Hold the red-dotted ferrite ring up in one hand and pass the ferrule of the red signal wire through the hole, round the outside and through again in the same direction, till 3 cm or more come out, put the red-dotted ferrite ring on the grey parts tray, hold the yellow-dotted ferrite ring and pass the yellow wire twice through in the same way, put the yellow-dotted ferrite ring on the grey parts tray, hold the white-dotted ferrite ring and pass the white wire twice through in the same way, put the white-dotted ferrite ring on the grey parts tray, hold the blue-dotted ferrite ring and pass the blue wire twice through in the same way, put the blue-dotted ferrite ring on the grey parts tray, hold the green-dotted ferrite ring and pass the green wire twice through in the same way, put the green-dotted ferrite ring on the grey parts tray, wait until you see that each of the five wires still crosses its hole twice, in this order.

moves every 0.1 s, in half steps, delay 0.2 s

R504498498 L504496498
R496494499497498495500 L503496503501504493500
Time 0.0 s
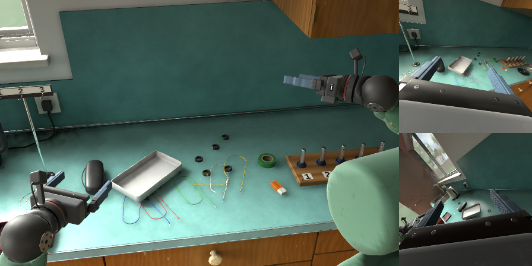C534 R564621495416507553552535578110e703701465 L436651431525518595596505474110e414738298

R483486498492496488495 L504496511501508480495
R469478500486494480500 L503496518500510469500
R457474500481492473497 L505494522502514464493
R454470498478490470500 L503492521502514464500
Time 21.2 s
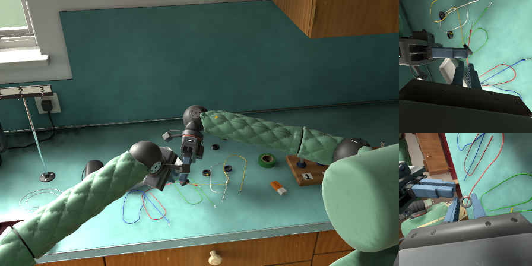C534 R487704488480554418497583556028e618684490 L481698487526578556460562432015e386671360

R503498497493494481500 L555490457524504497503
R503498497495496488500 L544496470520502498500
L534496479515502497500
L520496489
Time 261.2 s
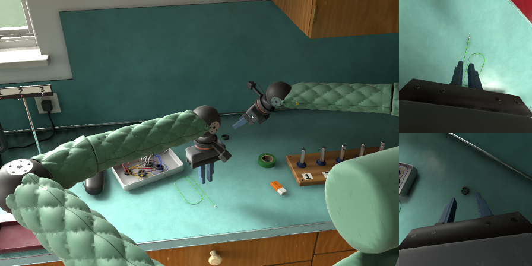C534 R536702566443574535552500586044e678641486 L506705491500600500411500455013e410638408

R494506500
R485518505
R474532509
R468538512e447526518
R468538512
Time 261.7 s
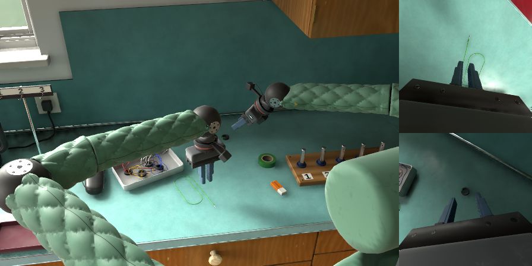C534 R534704567443574535552500586044e676642487 L506705491500600500411500455013e410638408

R470534511 L500496497
R477532509
R478528507
R486522507
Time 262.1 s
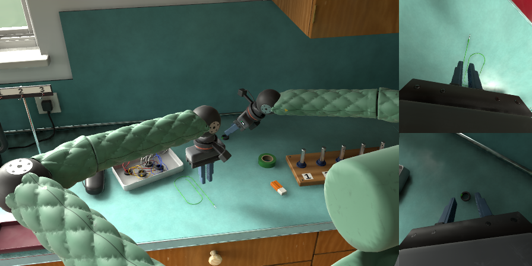C534 R528712570443574535552500586044e669646490 L506706491500600500411500455013e410638408

R486520504
R492514503
R494508500
R500502500
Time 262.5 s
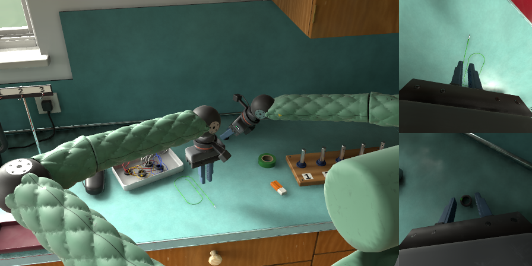C534 R524718572443574535552500586044e664649491 L506705491500600500411500455013e410638408

hold
R500496497500500500460
R500496497500500500460
R500496497500500500460
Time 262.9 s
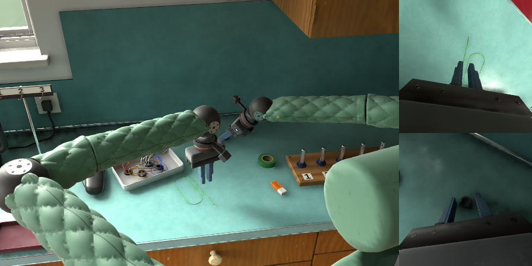C534 R523720573443574535552500586044e663650491 L506705491500600500411500455013e410638408

R501496498500500500472
hold
hold
L501500498
L501512498502502501500
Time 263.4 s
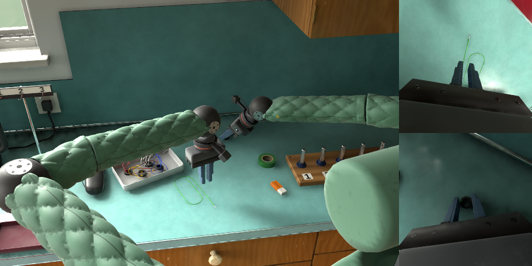C534 R523720573443574534552500586028e663650491 L506705491500600500411500455013e410638408

R501494496 L501530498
R504482495 L503546500
R505466494 L503556503
R508444494 L502552501500502500500
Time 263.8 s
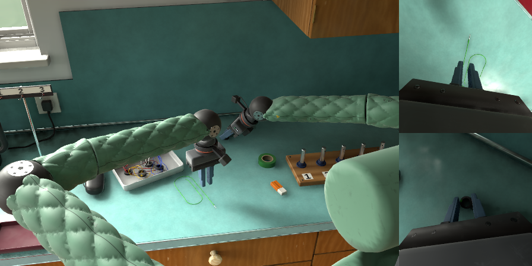C534 R523719573443574535552500586028e663650491 L506710491500600500410500456013e410639409

R509434492e498476499 L501540498
R509436492e494478500 L500526497
R507450492 L500516497
R502474494 L501506498
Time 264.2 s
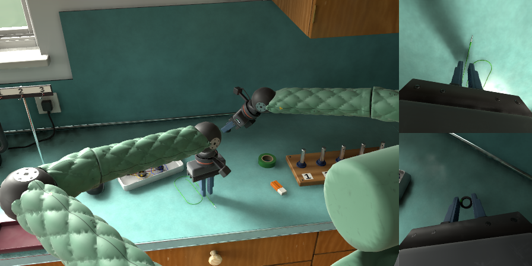C534 R525711572443574535552500586028e665645491 L506719491500600500410500456013e411645410

hold
R501498498 L501502498
hold
hold
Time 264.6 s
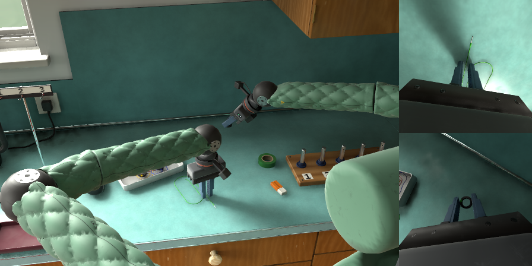C534 R525704571443574534552500586028e666642490 L506721491499600500410500456013e411646410

R500496497
L499500502500498500500
L499496507501492498500
L495496515501488498500
L490496521500484500500e511504515
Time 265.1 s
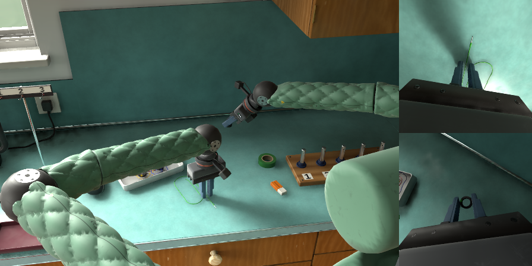C534 R526704571443574535552500586028e667642490 L506721491499600500410499456013e411646410

R500498487496498499500 L489496519500484500500e511502512
R501500472491496498500 L488500516500486500500e508502509
R502506449483492496500 L493504508500492500500e506510508
R500498432474488496500 Le507510511
